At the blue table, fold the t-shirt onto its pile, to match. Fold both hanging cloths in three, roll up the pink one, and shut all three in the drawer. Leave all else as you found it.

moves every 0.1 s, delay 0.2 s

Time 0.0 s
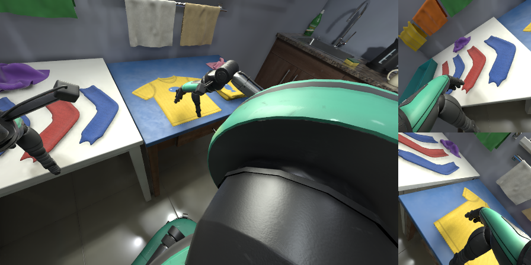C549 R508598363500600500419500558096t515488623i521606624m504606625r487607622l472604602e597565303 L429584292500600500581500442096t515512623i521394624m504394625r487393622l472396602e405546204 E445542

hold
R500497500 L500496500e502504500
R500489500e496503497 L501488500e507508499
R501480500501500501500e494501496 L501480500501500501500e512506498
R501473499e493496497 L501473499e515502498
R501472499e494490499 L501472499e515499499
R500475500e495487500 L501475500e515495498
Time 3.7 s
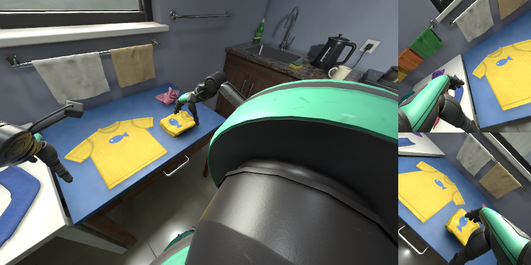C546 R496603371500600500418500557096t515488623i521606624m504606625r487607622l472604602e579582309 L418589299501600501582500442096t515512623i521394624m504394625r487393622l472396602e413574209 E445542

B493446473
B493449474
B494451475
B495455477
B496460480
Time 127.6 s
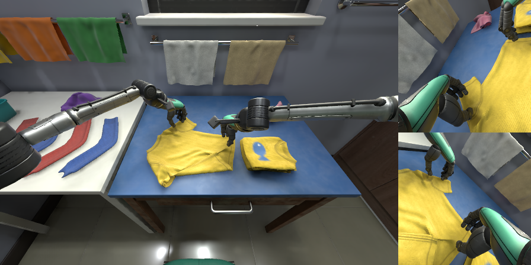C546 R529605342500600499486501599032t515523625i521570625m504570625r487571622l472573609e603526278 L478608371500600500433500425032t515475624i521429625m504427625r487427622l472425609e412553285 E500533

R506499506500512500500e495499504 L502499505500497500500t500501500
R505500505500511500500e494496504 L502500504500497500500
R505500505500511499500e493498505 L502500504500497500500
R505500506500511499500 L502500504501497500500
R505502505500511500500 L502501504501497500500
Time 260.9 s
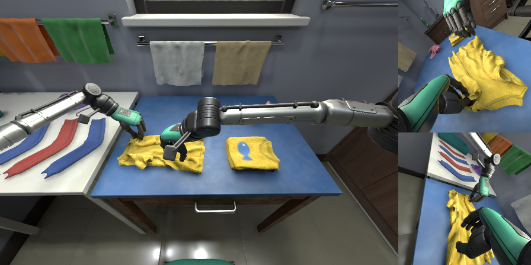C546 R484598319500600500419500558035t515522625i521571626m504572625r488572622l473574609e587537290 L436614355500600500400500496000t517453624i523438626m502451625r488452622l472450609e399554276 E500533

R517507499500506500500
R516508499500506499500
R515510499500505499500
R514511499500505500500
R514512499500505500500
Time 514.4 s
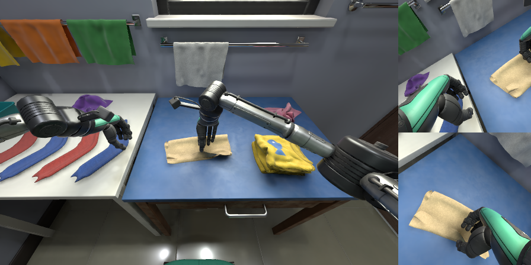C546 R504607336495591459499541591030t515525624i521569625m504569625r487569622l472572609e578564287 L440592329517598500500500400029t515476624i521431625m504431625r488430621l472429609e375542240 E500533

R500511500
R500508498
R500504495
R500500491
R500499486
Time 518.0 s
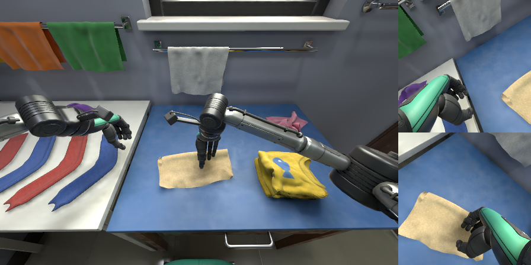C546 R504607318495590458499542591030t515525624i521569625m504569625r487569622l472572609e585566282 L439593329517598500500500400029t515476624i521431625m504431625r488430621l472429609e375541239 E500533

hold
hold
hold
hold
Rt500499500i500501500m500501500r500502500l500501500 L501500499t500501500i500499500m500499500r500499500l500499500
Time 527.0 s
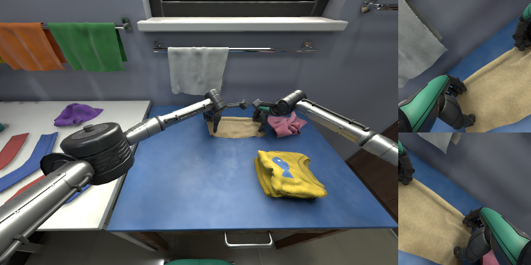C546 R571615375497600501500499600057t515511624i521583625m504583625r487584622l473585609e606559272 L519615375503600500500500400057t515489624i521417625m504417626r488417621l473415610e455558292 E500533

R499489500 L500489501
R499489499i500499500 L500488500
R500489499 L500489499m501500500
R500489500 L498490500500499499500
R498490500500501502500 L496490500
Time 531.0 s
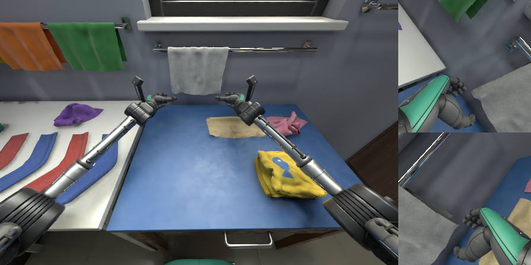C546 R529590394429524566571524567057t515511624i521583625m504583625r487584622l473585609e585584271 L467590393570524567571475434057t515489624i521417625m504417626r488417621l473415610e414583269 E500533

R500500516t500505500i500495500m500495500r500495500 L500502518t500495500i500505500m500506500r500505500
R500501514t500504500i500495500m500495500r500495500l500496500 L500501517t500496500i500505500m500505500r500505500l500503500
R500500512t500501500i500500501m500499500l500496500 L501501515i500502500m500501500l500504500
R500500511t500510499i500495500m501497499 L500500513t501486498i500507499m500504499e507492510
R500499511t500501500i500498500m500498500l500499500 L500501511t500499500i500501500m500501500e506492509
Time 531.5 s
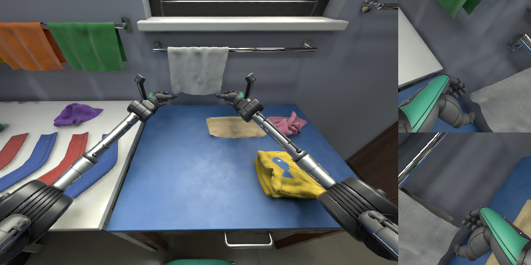C546 R529590399429524566570524567047t515516624i521577625m504578625r487578622l473581609e581582274 L467591400571524567571475434046t515484624i521423625m504423626r488422621l473419610e418581273 E500533

R501500509t500506499i500496499m500497499 L499500510t501490498i500506499m500504499
R500500508t500498500i500501500m500499500 L500501509t500505501i500498501m500499500
R499501506 L501501507
R498500505t500497501m500501501 L502500506t499506501
R497499504 L503499505i500499500
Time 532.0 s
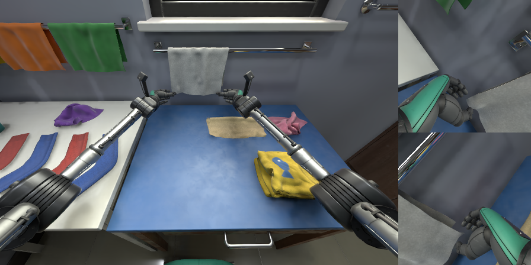C546 R529590405429524566571524567037t515521624i521573625m504574625r487576622l473578609e578579278 L467592406570524567571475434033t516475623i521428625m504426625r488424621l473422610e422578278 E500533

R494499503 L505500504
R492499503 L508500503
R491500502 L509500503
R491499501 L509499502
R493499500 L507499501
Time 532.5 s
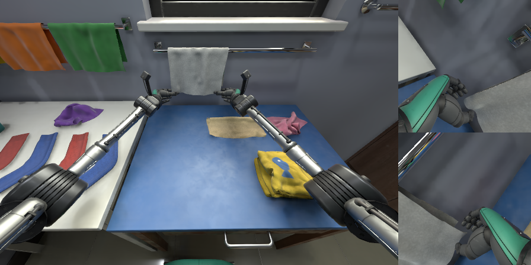C546 R527590407429525566571524567042t515518625i521575625m504575626r487576622l473578609e575578280 L469592408570524567571475434041t515481624i521425626m504425625r488424621l473422610e425577280 E500533

hold
R500500500
L500500499
hold
Rt500506500i500495500m500494500r500495500l500496500 Lt500495500i500506500m500505500r500505500l500503500
hold
R500499499t500506500i500495500m500494500r500495500l500496500 L500499500t500495500i500506500m500505500r500505500l500503500
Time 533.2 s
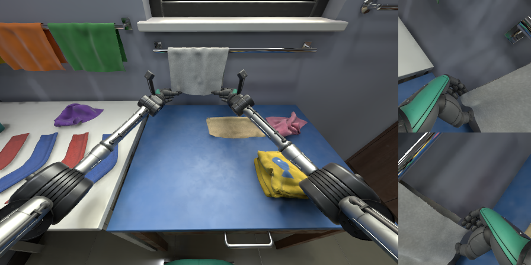C546 R524590407429525566571524567042t515518625i521575625m504575626r487576622l473578609e573578281 L472592409570524567571475434041t515481624i521425626m504425625r488424621l473422610e428577281 E500533

Rt500505500i500495500m500494500r500495500l500496500 Lt500496500i500506500m500505500r500505500l500503500
Rt500505500i500495500m500494500r500495500l500496500 Lt500496500i500506500m500505500r500505500l500504500
Rt500505500i500495500m500494500r500495500l500496500 Lt500496500i500506500m500505500r500505500
Rt500505500i500495500m500494500r500495500l500495500 Lt500496500i500506500m500505500r500505500l500504500
Rt500505500i500495500m500494500r500495500l500495500 Lt500496500i500506500m500505500r500505500l500505500
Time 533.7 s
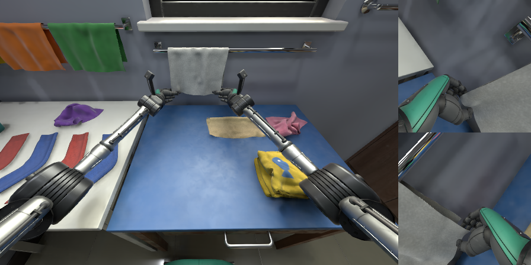C546 R524590407429524566571524567024t515527625i521567625m504566626r487568622l473571610e573578280 L472592409570524567571475434025t515474624i521435626m504433625r488432621l473427610e428577281 E500533

Rt500505500i500495500m500494500r500495500l500494500 Lt500496500i500507500m500505500r500505500l500505500
Rt500505500i500495500m500494500r500494500l500494500 Lt500496500i500507500m500505500r500505500l500506500
Rt499505500i500495500m500494500r500494500l500494500 Lt500495500i500507499m500505500r500505500l500506500
Rt499505500i500495500m500494500r500494500l500494500 Lt500495500i500507499m500505500r500505500l500506500
Rt500505500i500495500m500494500r500494500l500494500 Lt500495500i500506499m500505500r500505500l500506500
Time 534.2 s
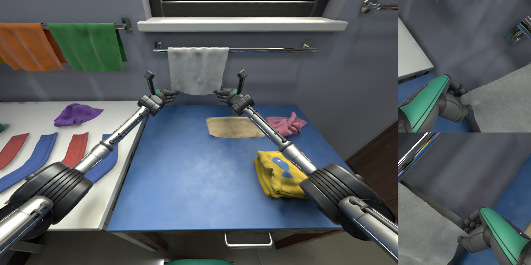C546 R524590407429525566571524567008t516535625i521559625m504556626r487560622l472563610e573578280 L472592409570524567571475434011t515468625i521445626m504441625r488440622l473435610e428577281 E500533

Rt500506500i500494500m500494499r500494500l500494500 Lt500495500m500505500r500505500l500506500
Rt500507499i500494499r500494500l500494500 Lt500494500m500505500r500505500l500506500
Rt500508499i500493498r501495500l500494500 Lt500493499m500505500r500505500l500506499
Rt501510497i499493498m501495498 Lt500496499m500506500r500505500l500506499
Rt502524490i498486495m501491496 Lt501482494i499510496m500505497l500505500
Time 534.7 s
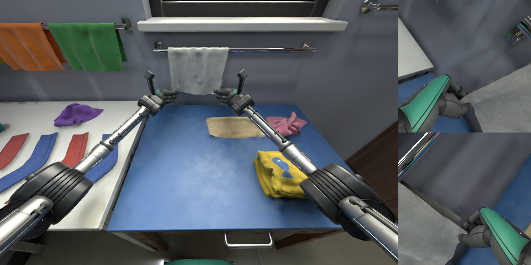C546 R524590407429525566571524567000t515539626i522553626m504550627r487550622l472553610e573578280 L472592409570524567571475434000t515464625i521449626m504448626r488448622l472445610e428577281 E500533

Rt504537480i497479490m501488493 Lt503468486i498518492m500508495
Rt505541477i497477488m501487492 Lt505458478i497523489m501510493
Ri497477489 Li497524488
Rt504539478i497477489 L500499499
R500499500
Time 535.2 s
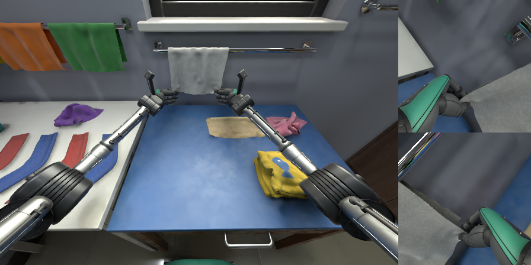C546 R524590407429525566571524567000t516541625i522551626m507549627r488547622l472549610e573578280 L472592409570524567571475434000t515462625i521449626m504450626r488453622l472451610e428577281 E500533

Lm497509495
hold
R500499499 L500499499
L501499499
R500499499
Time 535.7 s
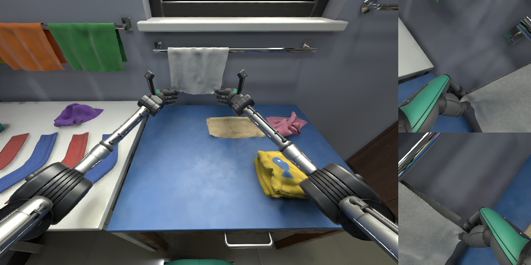C546 R524590407429525566571524567000t516542625i521552626m506549626r488547622l472549610e573578281 L472592409570524567571475434000t515461625i522448626m504451625r488453622l472451609e428577281 E500533

hold
R500499499 L500499500
hold
R500498499 L500498499
hold
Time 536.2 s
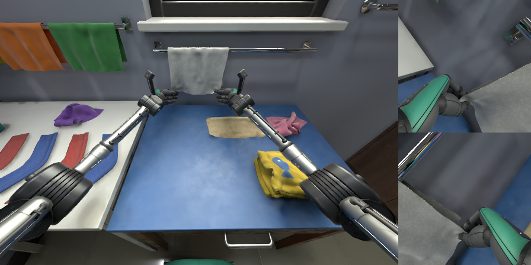C546 R524590407429525566571524567000t516542625i521552626m506549626r488547622l472549610e573579280 L472592409570524567571475434000t515460625i522448626m503452624r488453622l472451609e427577280 E500533

hold
hold
L501499500
hold
hold
hold
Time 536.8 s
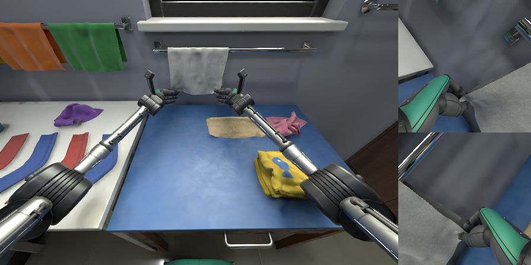C546 R524590407429525566571524567000t516542625i521552626m506549626r488547622l472549610e573579280 L472591408570524567571475434000t515460625i522448626m503452624r488453622l472451609e427578280 E500533

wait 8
R499499493498500500500 L500499491499500501500
R499498486496500501500e513502495 L500497483497500501500
R499496481496500501500 L500496478496500500500
R499495481496500500500 L502493478495500499500e483502491
R499494481495500500500 L502493479495500500500
R500493481495499500500 L501491479495500500500
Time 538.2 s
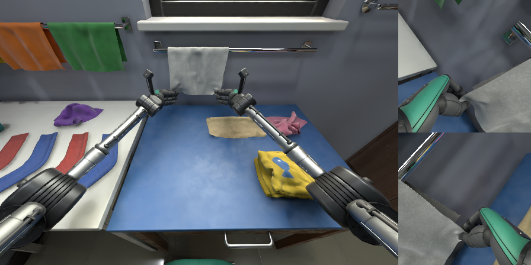C546 R524589402429527565571527565000t516542625i521552626m506549626r488547622l472549610e577579278 L472590403570527566571474435000t515459625i522448626m503452624r488453622l472451609e423579278 E500533

R499493481495499500500 L500491479494501500500t506462479
R500492481495500500500 L500490478494501500500
R500491480494500500500 L500488479494501500500
R500488479494500500500 L500487479494500500500
R500484479494499500500e512494499 L501482479494500500500e488493498
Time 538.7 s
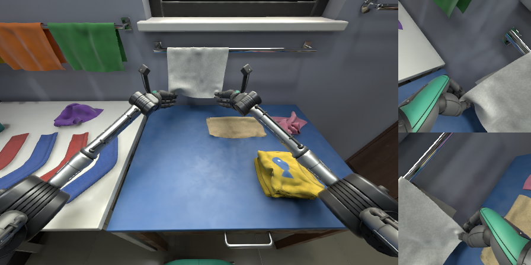C546 R523586392429532563571533563000t516542625i521552626m506549626r488547622l472549610e583581275 L473586392570533563571468438000t514458624i522448626m503453624r488453622l472451609e416580274 E500533

R500481480493499499500e512491500 L500481478494500500500e488491499
R500477480493500499500e510490502 L500477478493500500500
R500474479493500500500 L500475479493500500500
R500472478493500500500 L500472479493500500500
R500469478493499500500 L500471479492501500500
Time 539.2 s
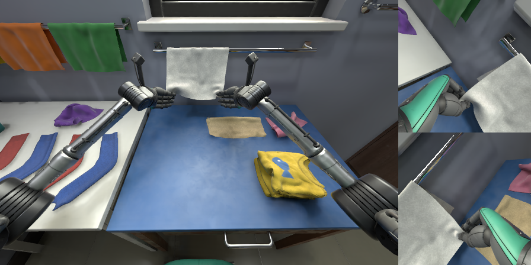C546 R524580383429539559571538559000t516542625i521552626m506549626r488547622l472549610e588578274 L473580382570539560572462441000t514458624i522448626m503453624r488453622l472451609e410577272 E500533

R500467478492499500500 L500468478492501500500
R500468479492499500500 L501470479493501500500
R500479487 L500479487495500500500
R500491495498500500500
hold
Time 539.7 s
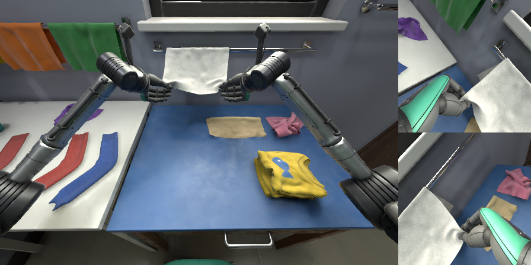C546 R524566371429546554571546554000t516542625i521553626m506549626r488547622l472549610e590573277 L473566371570546554571455446000t514458624i522448626m503453624r488453622l472451609e408572274 E500533

hold
hold
hold
hold
R499499500 L501498500
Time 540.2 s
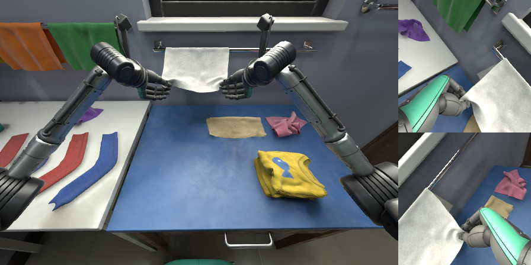C546 R524562369429548552571547553000t516543625i521553626m506549626r488547622l472549610e590572277 L473562369570548553571453448000t514458624i522448626m503454624r488453622l472451609e408571275 E500533

hold
R500499500
hold
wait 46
R500497499 L499498499
R500488494498500500500 L499489494498500500500e498492503
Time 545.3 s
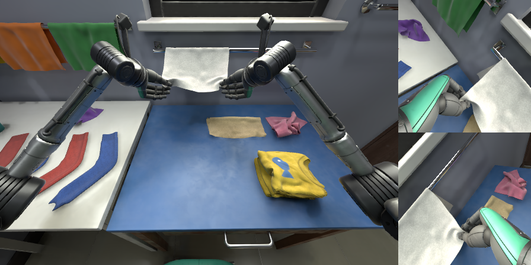C546 R524562369429548552571547553000t517543625i521553626m506549626r488547622l472549610e590572278 L473562369570548553571453448000t514458624i522448626m503454624r488453622l472451609e409571276 E500533

R500477489495500500500 L499478488495500500500e499486507
R501471486494500500500 L499471485494500500500e501484510
R502472486494500500500 L499471486494500500500e503485511
R501473487494500500500e498482511 L499472487494500500500
R501472488494500500500 L500472488494500500500
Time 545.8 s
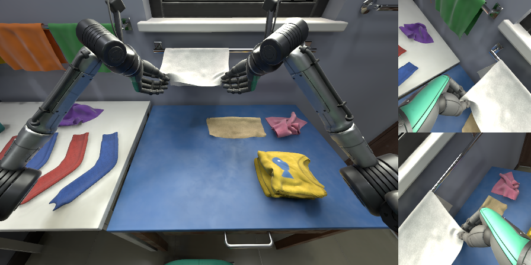C546 R524553365429551549571550550000t516543625i521553627m506549626r488547622l472549610e589568280 L473554364570551550571450451000t514458624i522447626m503454624r488453622l472451609e408567278 E500533

R501472488495499500500 L500472488495500500500
R500472489495499500500 L499472489496500500500
R500473490496500500500 L499473490496500500500
R500473491497500500500e499478508 L500474491496500500500e501478508
R500474492497500500500e504474506 L500474492497500500500e496473505
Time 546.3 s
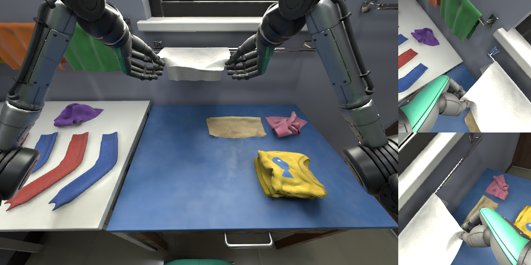C546 R524540358429555544571555545000t516544624i521553627m506549626r488547622l472549610e587560285 L472540358570555546571446456000t514458624i522447626m503454624r488453622l472451609e411559283 E500533

R500473492497500500500e505471504 L500474492497500500500e494471503
R500474492497500500500e505471503 L500474492e496472502
R500475493e505472502 L500475493498500500500e496473502
R500475494498499500500e504473501 L499475494498500500500e497473501
R500475494498499500500e503473500 L499475495498500500500e497473500
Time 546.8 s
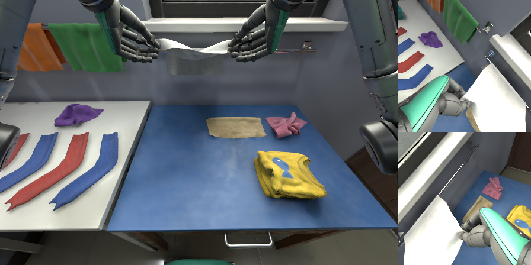C546 R524527354429557542571557542000t516544624i521554627m506549626r488547622l472549610e588547288 L473527354570557543571443458000t514458624i522447626m503454624r488453622l472451609e410546286 E500533

R500474494e503472499 L500475495e498473499
R500478495499500500500e503475499 L500477495499500500500e499475499
R500485497e502484499 L500484497499500500500e499484499
R500494499
hold
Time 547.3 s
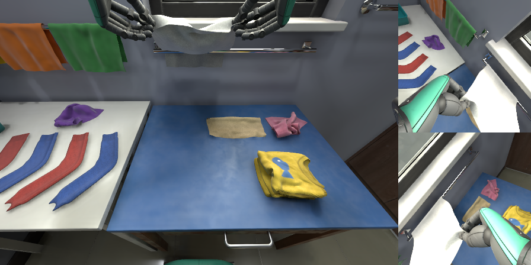C546 R524516352429558540571558541000t516544624i521553627m506549626r488547622l472549610e590534288 L473516352570558541571442460000t514457624i522447626m503454624r488453622l472451609e408533286 E500533

hold
hold
hold
hold
hold
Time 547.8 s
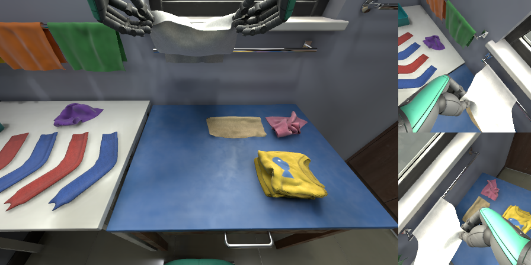C546 R524514351429558540571558541000t516544624i521553627m506549626r488547622l472549610e590532288 L473514351570558541571442460000t514457624i522447626m503454624r488453622l472451609e408531285 E500533

B494504500
B482511501
B469519502
B462523502
L496496493 B461523502
B468519501
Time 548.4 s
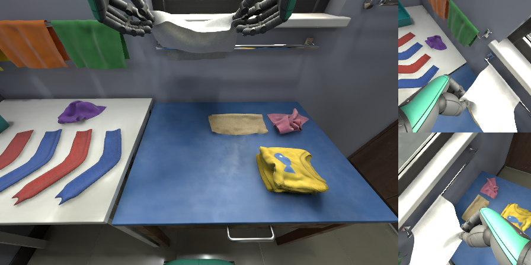C546 R524515351429558540570558541000t516544624i521554627m506549626r488547622l472549610e587531284 L473515351570559540571442460000t514457624i522447626m503454624r488453622l472451609e406531282 E500533

B481512501
hold
hold
hold
hold
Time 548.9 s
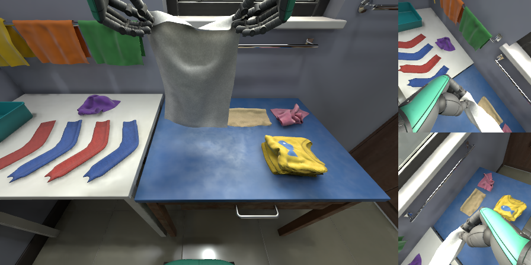C545 R524514352429558540571557541000t516544624i521554627m506549626r488547622l472549610e590532289 L472514351571558541571442460000t514457624i522447626m503454624r488453622l472451609e409531286 E500533

hold
hold
hold
hold
hold
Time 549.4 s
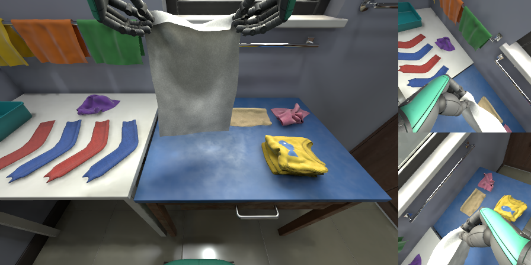C546 R524514351429558540571558541000t516544624i521554627m506549626r488547622l472549610e590532288 L472514351570558541571442460000t514457624i522447626m503454624r488453622l472451609e409531286 E500533

hold
hold
hold
hold
hold
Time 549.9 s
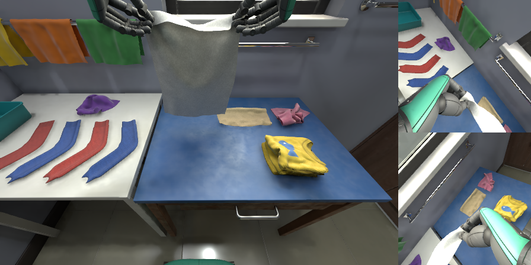C546 R524514352429558540571558541000t516544624i521554627m506549626r488547622l472549610e590532288 L472514351570558541571442460000t514457624i522447626m503454624r488453622l472451609e408531285 E500533

hold
hold
hold
hold
hold
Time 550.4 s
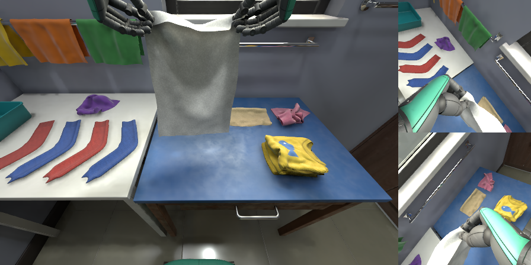C546 R524514351429558540571558541000t516544624i521554627m506549626r488547622l472549610e590532288 L472514351570558541571442460000t514457624i522447626m503454624r488453622l472451609e408531285 E500533

hold
hold
hold
hold
hold
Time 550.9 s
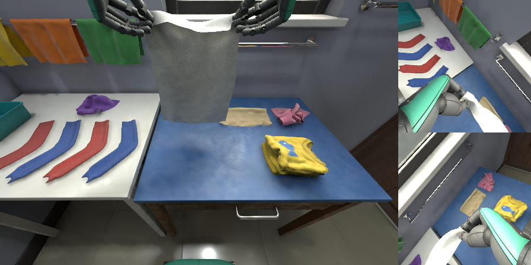C546 R524514351429558540571558541000t516544624i521554627m506549626r488547622l472549610e590532288 L472514351570558541571442460000t514457624i522447626m503454624r488453622l472451609e408531285 E500533

hold
hold
hold
hold
hold
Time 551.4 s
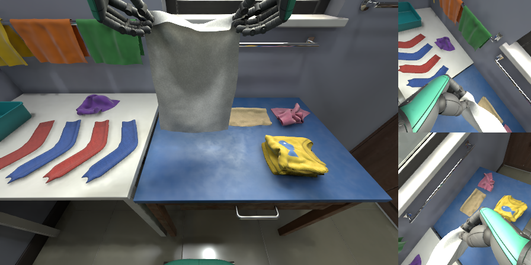C546 R524514351429558540571558541000t516544624i521554627m506549626r488547622l472549610e590532288 L472514351570558541571442460000t514457624i522447626m503454624r488453622l472451609e408531285 E500533

hold
hold
hold
hold
hold
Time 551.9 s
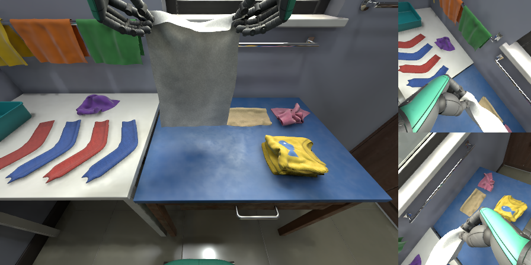C546 R524514351429558540571558541000t516544624i521554627m506549626r488547622l472549610e590532288 L472514351570558541571442460000t514457624i522447626m503454624r488453622l472451609e408531285 E500533

hold
hold
hold
hold
hold
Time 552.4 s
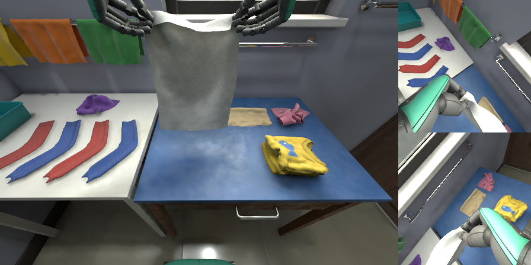C546 R524514351429558540571558541000t516544624i521554627m506549626r488547622l472549610e590532288 L472514351570558541571442460000t514457624i522447626m503454624r488453622l472451609e408531285 E500533

hold
hold
hold
hold
hold
